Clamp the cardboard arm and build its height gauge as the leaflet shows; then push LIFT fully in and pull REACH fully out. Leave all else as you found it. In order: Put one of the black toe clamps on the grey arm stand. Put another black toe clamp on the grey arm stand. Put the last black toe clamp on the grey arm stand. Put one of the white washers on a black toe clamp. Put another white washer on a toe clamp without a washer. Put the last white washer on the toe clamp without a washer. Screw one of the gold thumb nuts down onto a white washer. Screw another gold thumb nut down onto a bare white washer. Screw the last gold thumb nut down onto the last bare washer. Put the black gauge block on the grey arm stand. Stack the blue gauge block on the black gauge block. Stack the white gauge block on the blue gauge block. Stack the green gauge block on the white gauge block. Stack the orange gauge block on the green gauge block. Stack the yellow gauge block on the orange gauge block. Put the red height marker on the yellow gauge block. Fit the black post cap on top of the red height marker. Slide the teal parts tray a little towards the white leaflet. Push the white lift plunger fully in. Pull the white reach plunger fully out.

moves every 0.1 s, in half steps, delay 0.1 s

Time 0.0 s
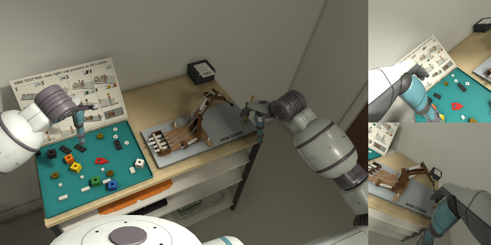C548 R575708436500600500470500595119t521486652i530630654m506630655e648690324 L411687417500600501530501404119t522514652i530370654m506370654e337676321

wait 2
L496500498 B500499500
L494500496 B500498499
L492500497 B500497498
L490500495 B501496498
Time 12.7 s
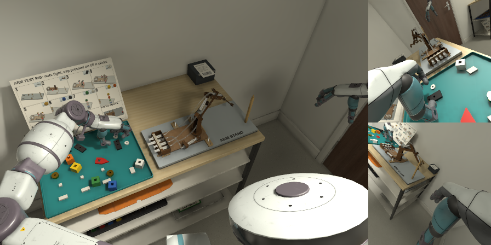C548 R664700454501600500427501568119t521486652i530630654m506630655e716642331 L434737440511599505411513457029t524478638i525412636m508445593e387678319

R477490536500462500500 Lt499501502i500502499
R474490537502464501500 Lt500497502i501507498m500500497
R475490535500464500500 Lt500503499i500501500m500501500
R477490534500464500500 Lt501498498m500500501
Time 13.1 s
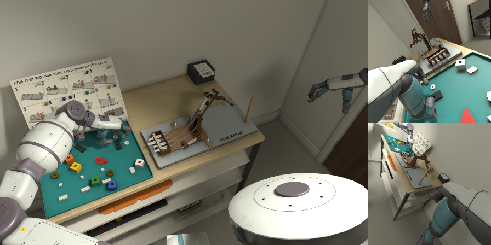C548 R659698462500600500411500545119t521486652i530630654m506630655e708637345 L434737440511599505411513457023t523474636i525415634m508445592e387678319

R479492535500466500500 Lt501496498
R480494533500470500500 Lt501493498i501505498m500500499
R481494529500474500500 Lt500499500i500499500m501500500
R484494524500478500500 Lt500501500i500499500m501500500
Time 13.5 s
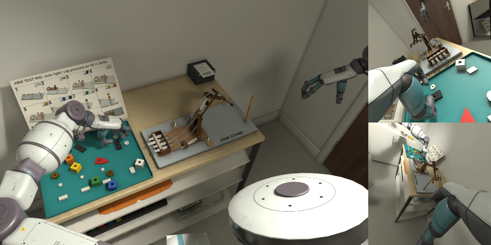C548 R654696470500600500402500520119t521486652i530630654m506630655e699635359 L434737440511599505411513457018t524469633i526416635m508446593e387678319

R488496519498480499500e474514537 Lt499500501m500500501
R491498516498484499500e480516528 Lt500499500
R493502512500488500500e486514524
R494500508500492500500
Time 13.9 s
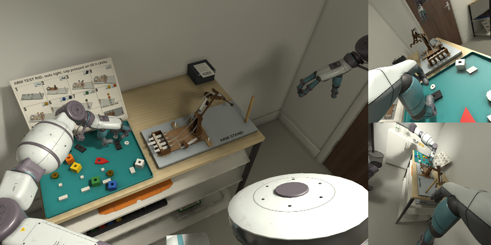C548 R651695474500600500400500505119t521486652i530630654m506630655e693637368 L434737440511599505411513457017t524468633i526415635m509446593e387679319

R498500506500494500500
R498498504
hold
hold
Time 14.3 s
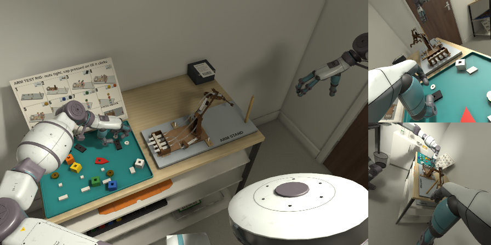C548 R650695475500600500400500500119t521486652i530630654m506630655e691638370 L434737440511599505411513457017t524468633i526415635m509446593e387678319

hold
L499516502502498501500
L497532503
L497536501
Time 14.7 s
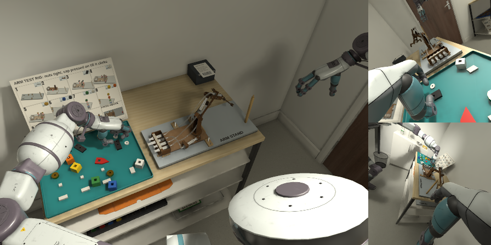C548 R650695475500600500400500500119t521486652i530630654m506630655e691638370 L434740440511599506411513456017t524468633i526415635m509446593e387679319

L499528502
L500522500
R500500500 L500516500
hold
